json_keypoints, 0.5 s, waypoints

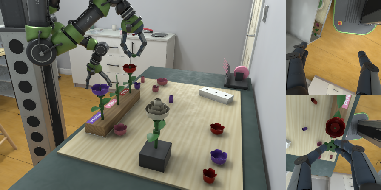R 375 -123 1064, 0 0 -100, -100 3 0, 19, tips 0 -25 145, 12 10 147, -12 10 147. L 142 223 767, 15 0 -99, -99 0 -15, 126, tips 0 75 145, 12 -74 147, -12 -74 147. Base. Camera 429 -1078 1308, -1 91 -42, 100 1 0
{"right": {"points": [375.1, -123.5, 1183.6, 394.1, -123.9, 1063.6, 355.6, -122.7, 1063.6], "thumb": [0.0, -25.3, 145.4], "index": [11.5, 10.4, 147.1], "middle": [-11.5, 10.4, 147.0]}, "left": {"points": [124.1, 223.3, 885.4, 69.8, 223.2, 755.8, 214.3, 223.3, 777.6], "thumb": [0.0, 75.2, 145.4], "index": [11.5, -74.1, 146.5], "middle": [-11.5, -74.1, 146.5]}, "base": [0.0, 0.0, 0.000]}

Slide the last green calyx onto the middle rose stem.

{"right": {"points": [372.3, -130.2, 1183.8, 384.1, -129.8, 1063.8, 360.4, -129.1, 1063.8], "thumb": [0.0, -17.7, 143.6], "index": [11.5, 5.0, 145.0], "middle": [-11.5, 5.0, 144.8]}, "left": {"points": [121.8, 218.2, 887.0, 68.0, 218.8, 757.2, 212.3, 218.8, 779.5]}, "base": [-38.8, -98.6, 0.000]}
